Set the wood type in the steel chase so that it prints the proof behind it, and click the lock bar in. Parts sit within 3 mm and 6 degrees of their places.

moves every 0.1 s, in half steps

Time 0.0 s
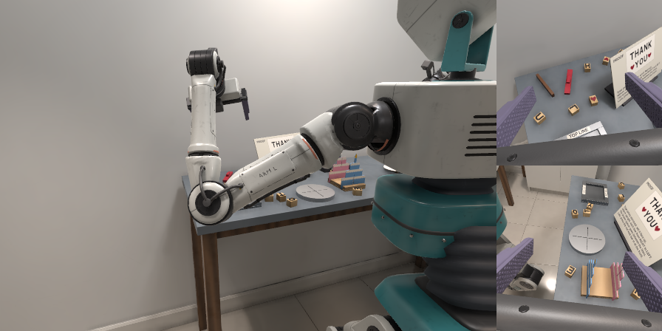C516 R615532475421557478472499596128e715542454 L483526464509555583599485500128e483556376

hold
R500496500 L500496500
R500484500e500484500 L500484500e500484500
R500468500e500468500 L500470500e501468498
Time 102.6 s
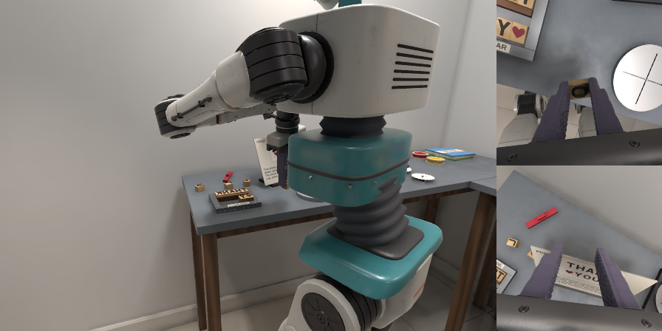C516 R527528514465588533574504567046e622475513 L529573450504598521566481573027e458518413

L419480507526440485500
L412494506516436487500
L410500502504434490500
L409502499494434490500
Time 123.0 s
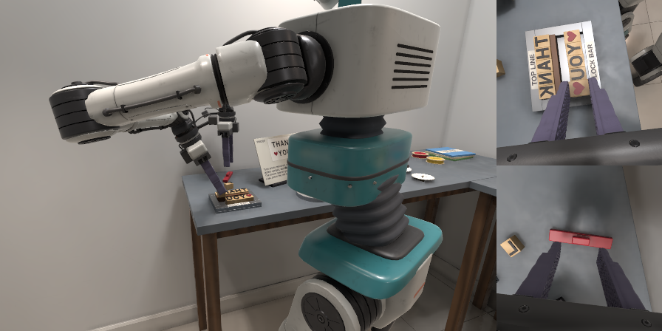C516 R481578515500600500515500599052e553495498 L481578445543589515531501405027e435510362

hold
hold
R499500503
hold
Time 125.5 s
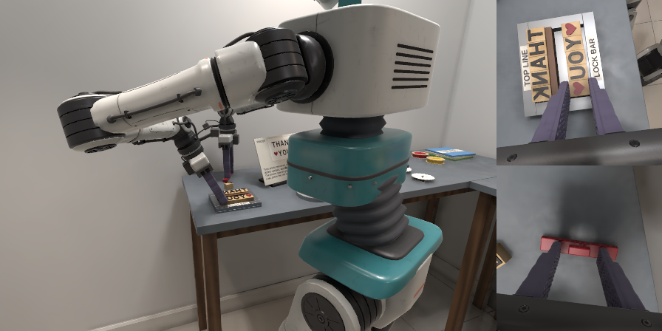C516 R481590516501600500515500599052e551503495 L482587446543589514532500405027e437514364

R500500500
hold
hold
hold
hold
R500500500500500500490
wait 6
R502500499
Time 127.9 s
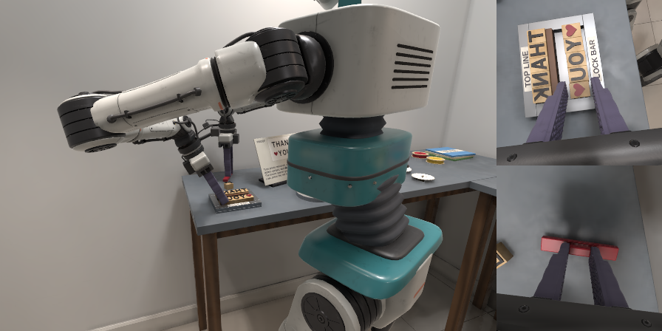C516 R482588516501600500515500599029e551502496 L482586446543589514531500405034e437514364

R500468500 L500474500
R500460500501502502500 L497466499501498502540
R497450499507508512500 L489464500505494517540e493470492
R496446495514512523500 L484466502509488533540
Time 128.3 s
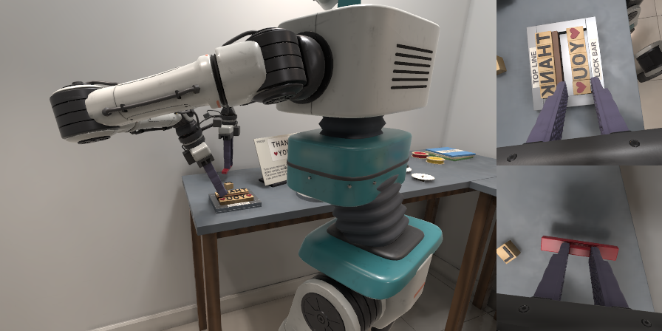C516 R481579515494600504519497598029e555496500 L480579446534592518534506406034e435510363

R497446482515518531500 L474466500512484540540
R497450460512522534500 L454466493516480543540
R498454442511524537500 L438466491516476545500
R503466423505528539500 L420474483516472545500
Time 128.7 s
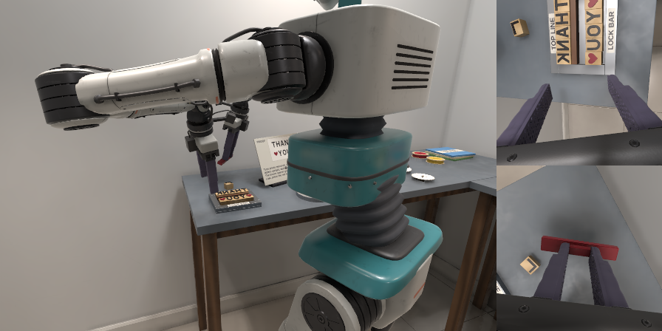C516 R480568506470594518537494593029e570484509 L469571445498595532544529415080e434504358

R508482404495532541500 L401482476516466539500
R511492390485536537500 L393486470511464526500
R511496385476536527500e498510501 L391490467503466514500
R514500386471536514500e481516495 L390494463500466504500
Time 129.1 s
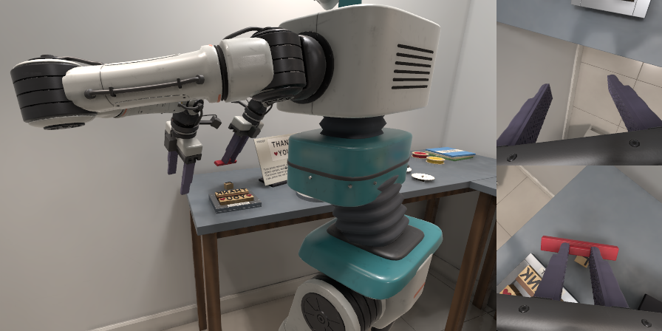C516 R483566483452586517559517579029e575483511 L446568438474590534558543431080e435502347

R518502387467536503500e467520488 L394494463501468502500
R521504388465536488500e456514481 L407492469502474504500
R524506389465534478500e443512471 L423492475503480507500
R525512392469534467500e429508458 L445494482506486508500
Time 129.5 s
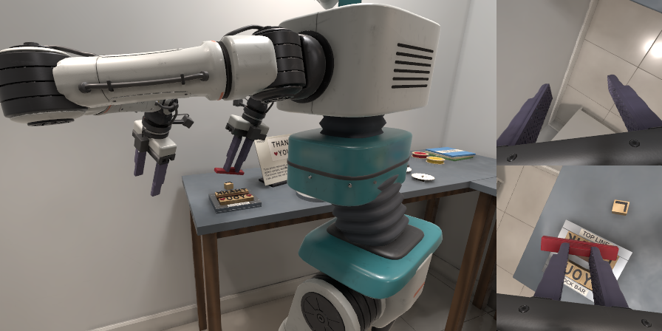C516 R488567458465594506580526555029e565486506 L427567431465589530568546443080e437499338

R527522398475534460500 L464498487505490507500
R524534417483528459500 L482498494502494506500
R520544442489522463500
R513542469494516474500
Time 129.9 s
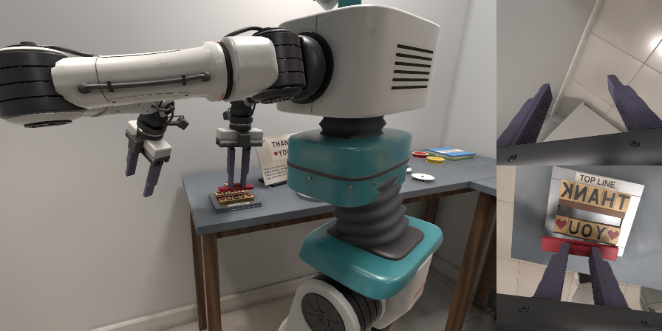C516 R493575442495600499594505535029e550491495 L423566430461587530569549447080e438500336

R508534488498510484500
R504520498501506491500 L500500500
hold
R500500500500500500500
hold
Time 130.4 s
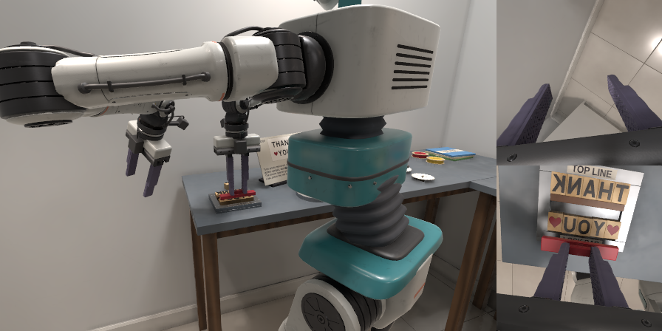C516 R493579441500600499595500531029e546494492 L423566430461587530569549447080e438500336

R500500500
R500512500
R500524500500498500500
R500526500
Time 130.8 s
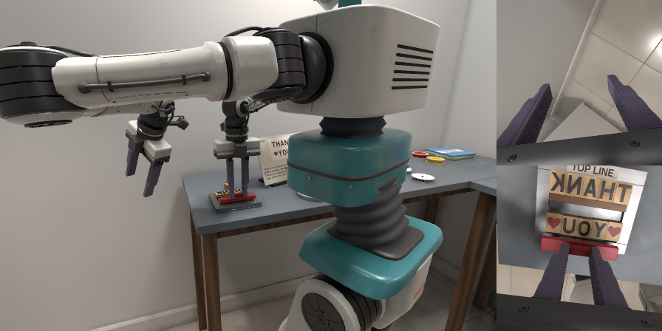C516 R494582441500600499595500532029e546496492 L423566430461587530569549447080e438500336

R500522500
R499514503
R499506507
R496502512
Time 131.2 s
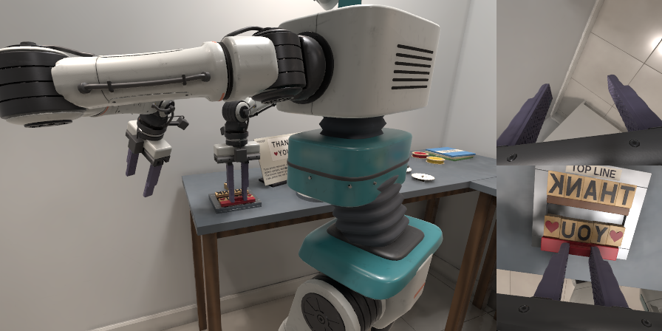C516 R493585442500600499595500532029e546498492 L423566430461587530569549447080e438500336

R494500518
R494498518
R493498516
R496500510
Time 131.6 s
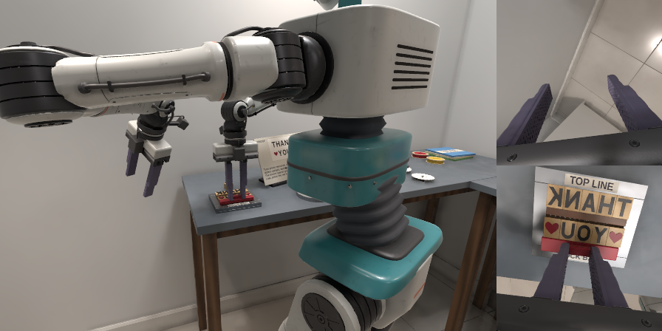C516 R492585445500600499595500532029e547498493 L423566430461587530569549447080e438500336

R499500507499500503500
R502502504499500507500
R501504502497500510500
R503504503
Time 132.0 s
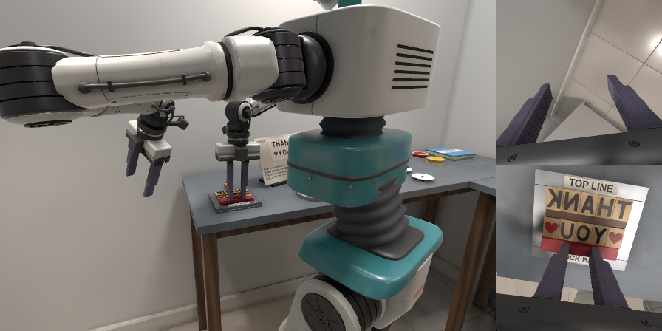C516 R492585446495600497595505532029e550498495 L423566430461587530569549447080e438500336

R506502504
R503502503502500499500
R501504502503500497500
R501506502503500492500
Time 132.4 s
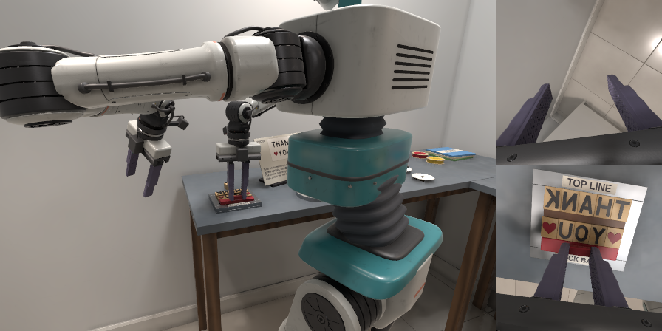C516 R493586446497600498595504532029e550498495 L423566430461587530569549447080e438500336

R500506500503500490500
hold
hold
hold
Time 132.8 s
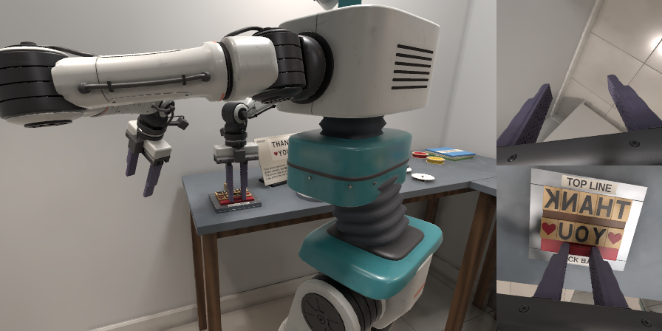C516 R493586446500600499595500531029e548499493 L423566430461587530569549447080e438500336

R500506500
R500514500
R500518500
R501518502
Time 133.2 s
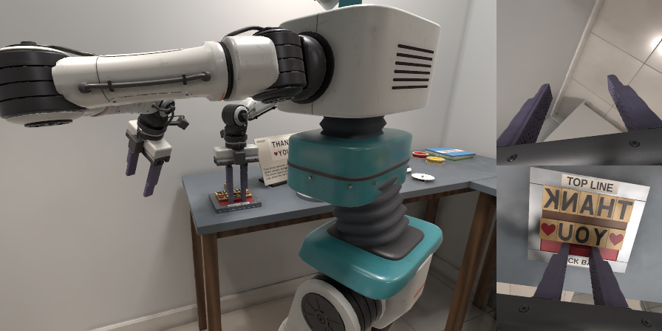C516 R492588446500600499595500532029e548499493 L423566430461587530569549447080e438500336

R501524502
R501530502
hold
hold
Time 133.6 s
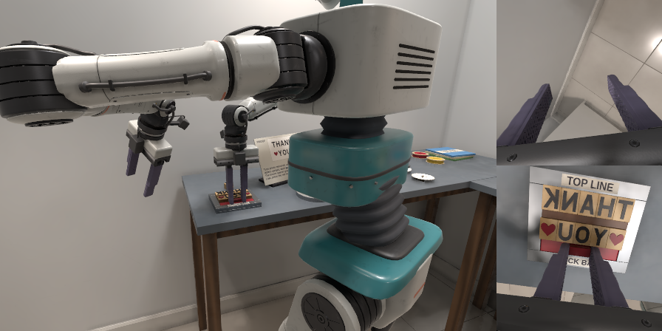C516 R493588446500600499595500532029e547500493 L424566430461587530569549447080e438500336

R501516502
R501506502
R501500502
R501498502
R501496502
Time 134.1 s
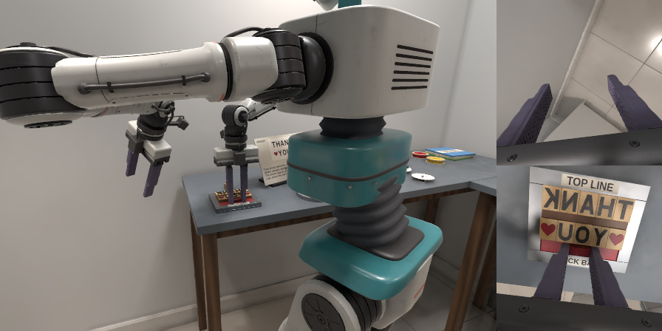C516 R493588446500600499595500532029e548500493 L423566430461587530569549447080e438500336

L500500500
hold
hold
R500500500500500500500
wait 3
R500500500500500500510
R500500500500500500509
hold
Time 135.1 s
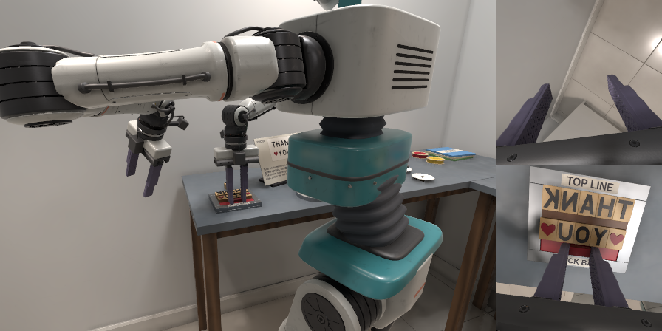C516 R493588446500600499595500532029e548500493 L423566430461587530569549447080e438500336

hold
hold
hold
R500496500
R501490502
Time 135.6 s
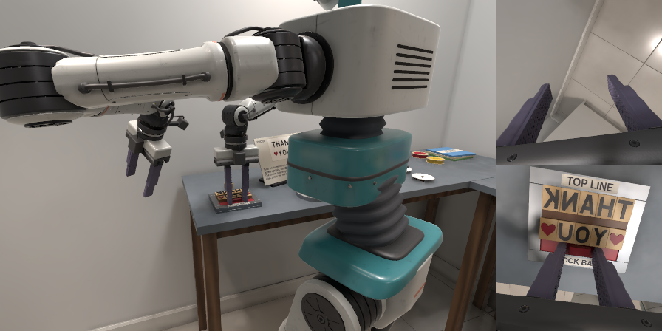C516 R492588446500600499595500532038e548499493 L423566430461587530569549447080e438500336

R501480502
R501470502
R498462501500500506540
R499456503502498521540
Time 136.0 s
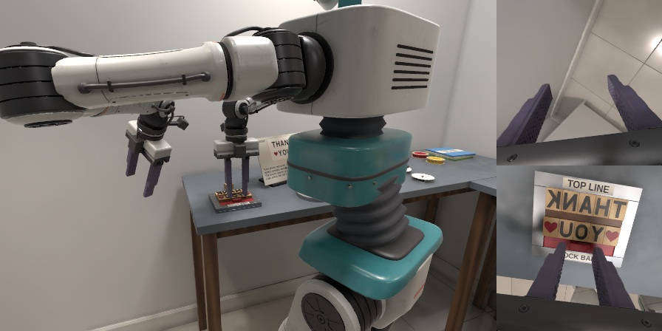C516 R492582446498600499595502532038e549496494 L423566430461587530569549447080e438500336

R506450508505498533540
R519442514505498539540
R535440518506498536527
R548442522506496530500
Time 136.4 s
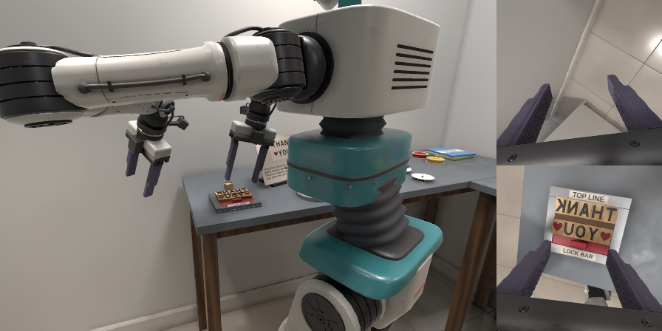C516 R497569449471596503590526534080e561487504 L423566430461587530569549447080e438500336

R551448520507496523500
R546458518505498517500
R537468515503498512500
R524478512503498507500
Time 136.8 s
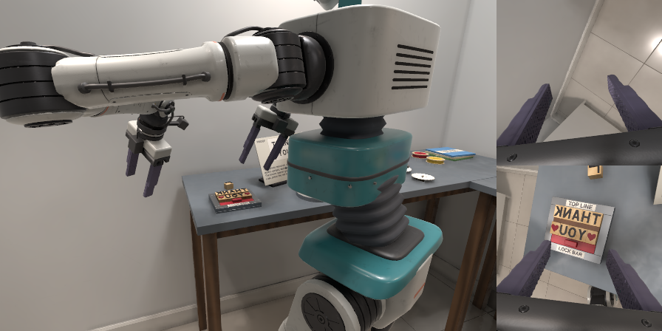C516 R507560453457590506585538537080e576483511 L423566430461587530569549447080e438500336

R513486505502500506500e517486504
hold
R501500502
hold
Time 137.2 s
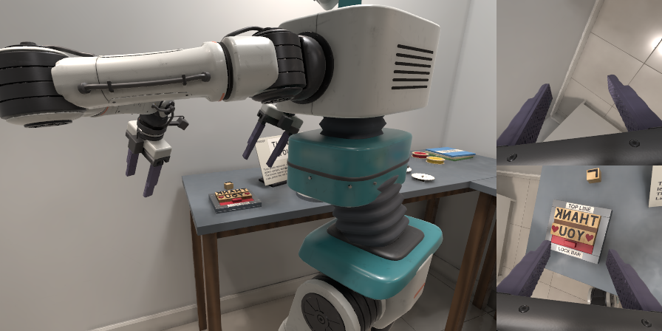C516 R508558454454589507584540537080e578481512 L423566430461587530569549447080e438500336

hold
hold
hold
hold
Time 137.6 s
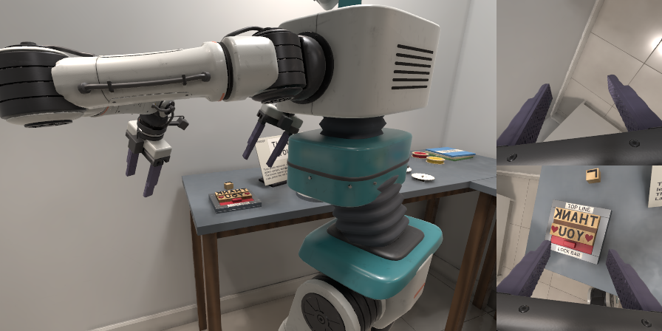C516 R508558454455589507584540537080e578481512 L423566430461587530569549447080e438500336

hold
hold
hold
hold
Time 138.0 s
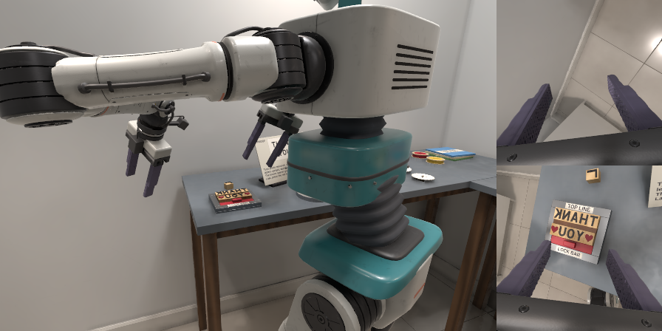C516 R508558454455589507584540537080e578481512 L423566430461587530569549447080e438500336

done
